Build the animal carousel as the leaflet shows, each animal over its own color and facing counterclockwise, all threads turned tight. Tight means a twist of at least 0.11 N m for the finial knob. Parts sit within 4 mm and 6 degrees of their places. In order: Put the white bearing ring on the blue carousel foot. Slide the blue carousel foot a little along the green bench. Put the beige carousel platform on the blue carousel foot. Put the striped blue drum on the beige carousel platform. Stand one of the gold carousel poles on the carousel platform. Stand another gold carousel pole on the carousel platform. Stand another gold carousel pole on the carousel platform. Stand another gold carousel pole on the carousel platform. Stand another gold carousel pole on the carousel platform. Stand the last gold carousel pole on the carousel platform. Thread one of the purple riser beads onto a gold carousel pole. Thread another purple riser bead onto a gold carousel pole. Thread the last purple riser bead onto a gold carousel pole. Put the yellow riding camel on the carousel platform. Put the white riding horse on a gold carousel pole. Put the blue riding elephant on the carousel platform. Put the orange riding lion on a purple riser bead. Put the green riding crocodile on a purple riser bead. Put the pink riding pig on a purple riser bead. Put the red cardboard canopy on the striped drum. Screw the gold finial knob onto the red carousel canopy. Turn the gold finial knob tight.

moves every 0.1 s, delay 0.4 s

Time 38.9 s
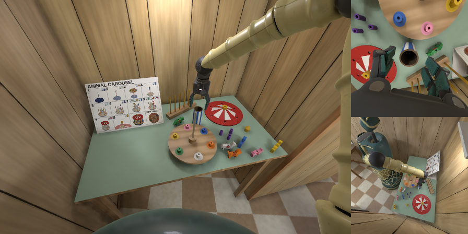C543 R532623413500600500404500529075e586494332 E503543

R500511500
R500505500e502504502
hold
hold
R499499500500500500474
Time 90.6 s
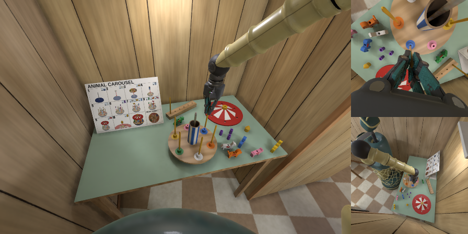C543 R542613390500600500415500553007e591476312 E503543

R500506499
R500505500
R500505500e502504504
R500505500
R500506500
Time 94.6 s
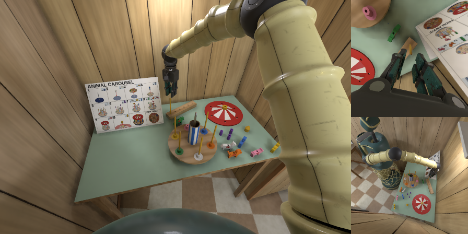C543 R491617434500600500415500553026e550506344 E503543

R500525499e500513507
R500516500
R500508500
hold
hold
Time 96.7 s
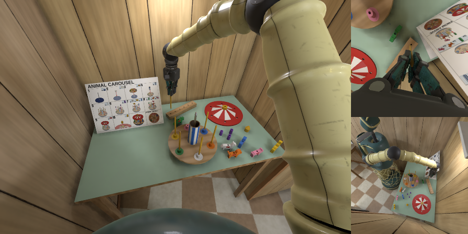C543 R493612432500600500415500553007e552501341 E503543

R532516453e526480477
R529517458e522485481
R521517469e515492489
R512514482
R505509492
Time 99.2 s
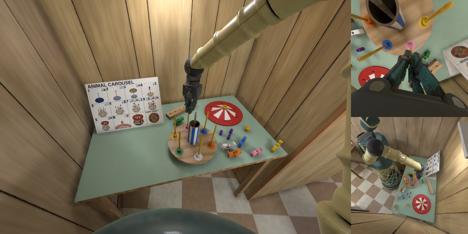C543 R518618397500600500415500553007e573481323 E503543

R500505500500500500519
hold
R499501500
hold
hold
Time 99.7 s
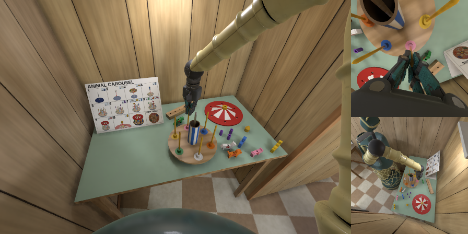C543 R519621397500600500415500553007e572483325 E503543

hold
hold
hold
hold
hold
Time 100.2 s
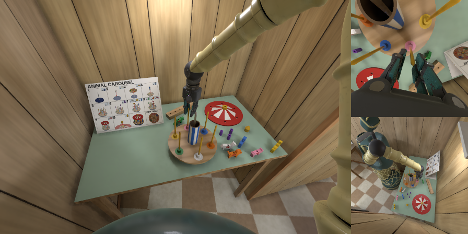C543 R518622397500600500415500553026e571483325 E503543

R500489500e506497496
R500478499
R502466499499501501500
R504461499498501502512
R518466498495503503500e532495486
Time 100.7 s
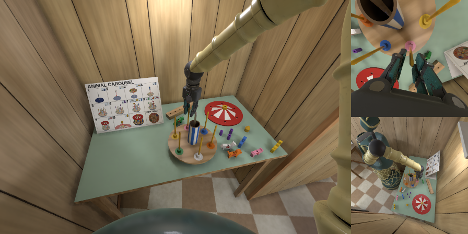C543 R518622397500600500415500553026e571483325 E503543

R534479494491504505500
R549492494490505507500
R557502493490505507500
R559511491490505507500e557522495
R557519491490505507500e555528497
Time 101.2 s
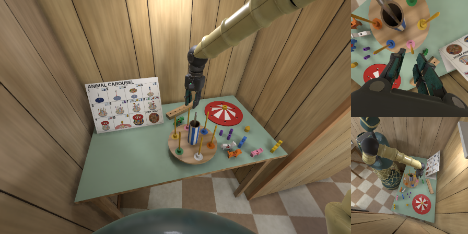C543 R522606397498600497416500555038e581478319 E503543

R550531493490506508500e548533502
R542541494490506508500e541538508
R532550495491506508500e534542514
R523555496491506508500e527545517
R514556498492505508500e519546520
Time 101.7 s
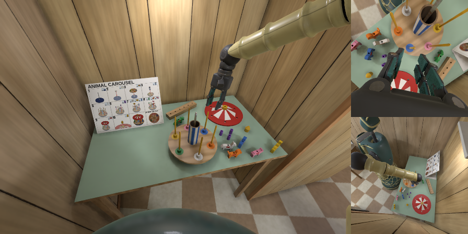C543 R551607393483596480422500563038e610488315 E503543

R507552499493504507500e514544519
R502540499495503505500e509534515
R500526499498502503500e505522509
R499512499
R499504499500501500500
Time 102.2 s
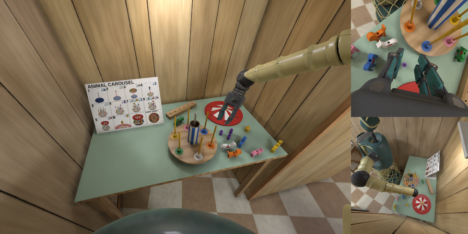C543 R566634391466588466429500571038e626511323 E503543

hold
hold
R499506500
R498513501
R498519501
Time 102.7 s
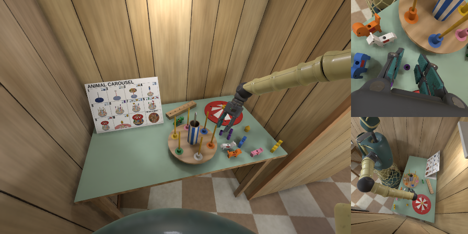C543 R567646391460584463432500573038e629521328 E503543

R499521500
R500518499
R500512500
R500506501
hold
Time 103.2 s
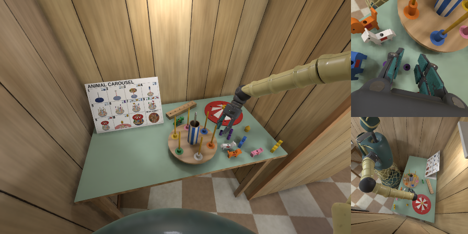C543 R567651391460584463432500573038e628524330 E503543

hold
R499499499500500500462
hold
hold
hold
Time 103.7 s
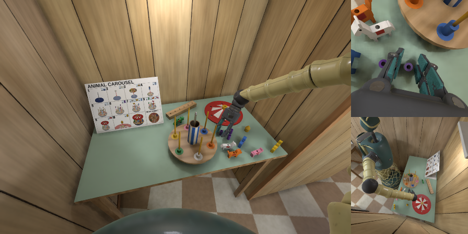C543 R567658391460584463432500573038e627528332 E503543

hold
hold
R500489500
R500476500e504487491
R499460500e505479486
R499448500e504472482
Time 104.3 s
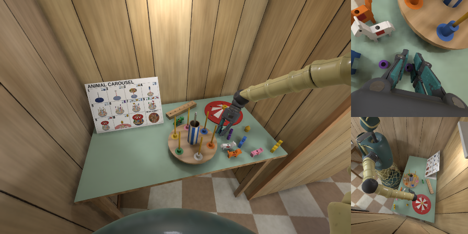C543 R567657391460584463432500573017e627527332 E503543

R497441500e501469480
R495439500e499469480
R489439500e495470482
R482440501e491471485
R472445501e486473491
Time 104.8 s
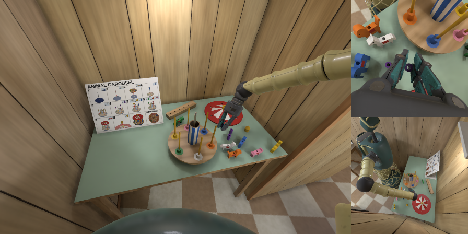C543 R567642391460584464432500573017e629519326 E503543

R463451502e481476496
R454460502e476480502
R447469503e472484507
R443479503e469488512
R441486503e467491514
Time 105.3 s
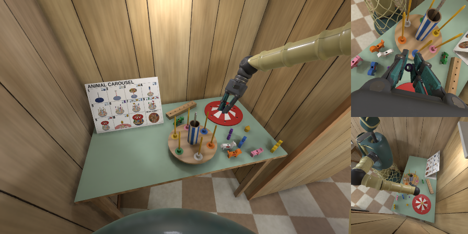C543 R559610391460584463432500573017e626503317 E503543

R443495503e467496516
R449503503e470500517
R465512502
R483516501
R495511500
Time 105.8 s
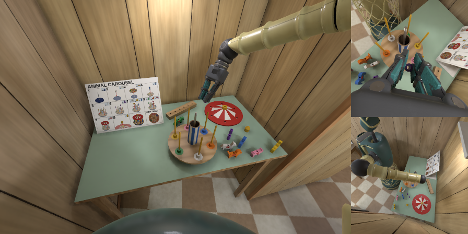C543 R531595392461584463432501573017e610494321 E503543

hold
R500500500
hold
R500501500
R499505500
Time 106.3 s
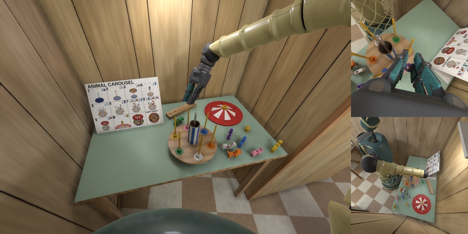C543 R515600393460584463432500573017e600495327 E503543

R498509500
R498512500
R499512500
R500512500
R500513500
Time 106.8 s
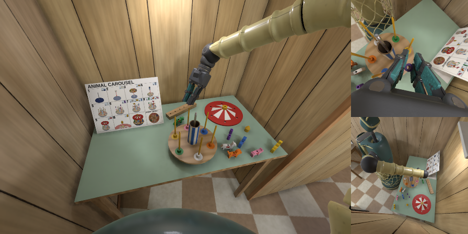C543 R515601393460584463432500573017e600496328 E503543

R500515500
R500518500
R500527500e501515510
R500537500e501520514
R500544500e499523516
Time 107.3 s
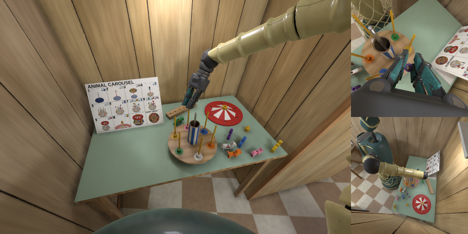C543 R515607393460584463432500573017e599498330 E503543

R500544500e498523516
R499538500
R500531500
R500523500
R500515500500500500521
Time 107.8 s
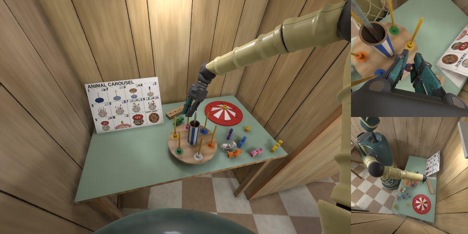C543 R515624393460584462432500573017e599507336 E503543

R500507500
hold
hold
hold
hold
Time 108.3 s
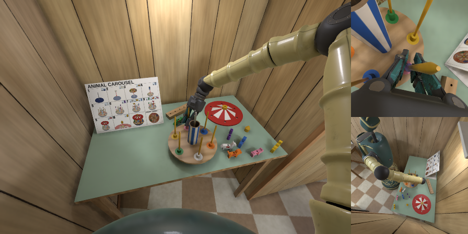C543 R515640393460584462432500573018e597515342 E503543

R500489500
R500477500
R499461500e505479486
R499450499e506474482
R500445500e504472480
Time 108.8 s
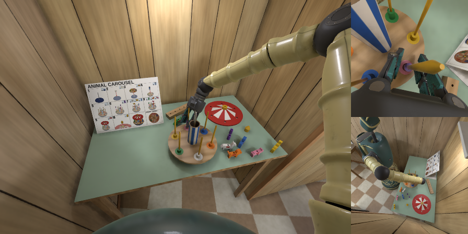C543 R515640393460584462432500573038e597516342 E503543

R502447501500499500500e503474480
R511460505500498500500e506485486
R523476511500496500500e510497493
R538495518499495500500e515509500
R549508522499495500500e517518505
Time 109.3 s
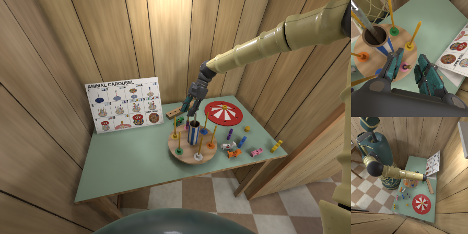C543 R515616393460584463432500573038e599504334 E503543

R554517520499495500500e519521505
R554521514500495500500e521521503
R555524502500495500500e525517497
R553524489500495499500e528512491
R549523476500495499500
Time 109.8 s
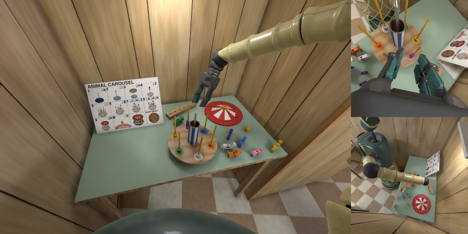C543 R533609401463584460427500568038e606503331 E503543

R545523466500495499500
R539527464500495500500
R534533465500495500500e527509484
R526541472500495499500e520515493
R518544480500495499500e512519502
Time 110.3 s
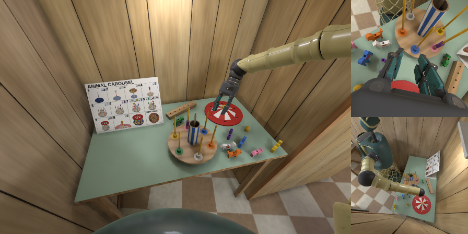C543 R561622397466584457421500561038e620512328 E503543

R509538489
R503526495500498500500
R500512499
hold
R499499500500500499500
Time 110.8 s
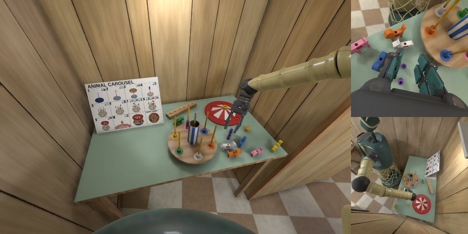C543 R576642383470584454416500554038e633518322 E503543

hold
R499500500
R500506500
R501512500
R501519500
